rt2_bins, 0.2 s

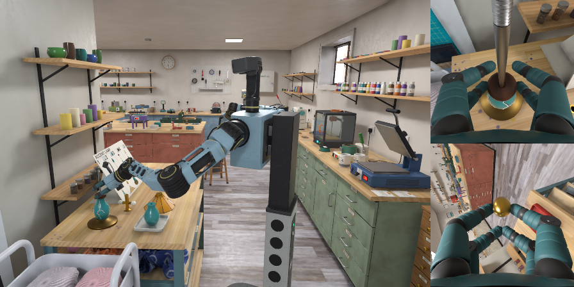R 456 -614 1147, 58 -57 -57, -34 47 -82, 19, tips 19 -18 131, 19 17 130, -19 6 127, -19 -6 127. L 654 351 956, 80 12 -59, 15 -99 0, 22, tips 19 21 129, 19 -17 128, -19 -29 131, -19 29 131. Base. Camera -315 1232 1441, 40 -89 -21, -91 -41 1

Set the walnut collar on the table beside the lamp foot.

0 128 128 128 128 128 128 245 128 128 128 128 128 128 128 128 128 128 128 128 128 128 128 128 128 128 217 128 128 128 128 128 128 128 128 128 128 128 128 128 128 128
